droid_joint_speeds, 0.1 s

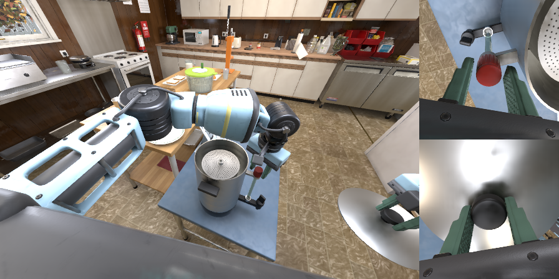R joints 101 86 -94 120 -91 89 -66, 334 -434 323, 1 -1 -100, -98 -18 -1, 39. L joints 104 -4 -98 77 -83 84 40, 416 -93 326, 0 2 -100, 64 77 1, 38. Torso joints 514. Base. Head 11 42. Camera 98 16 727, 73 15 -66, 20 -98 0

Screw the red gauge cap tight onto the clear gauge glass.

[0.00, 0.00, 0.00, 0.00, 0.00, 0.00, 0.00, 0.71, 0.05, -0.02, -0.07, -0.01, 0.06, -0.04, 2.00, 0.66, 0.000, 0.000, 0.000, 0.00, 0.00, 0.00]
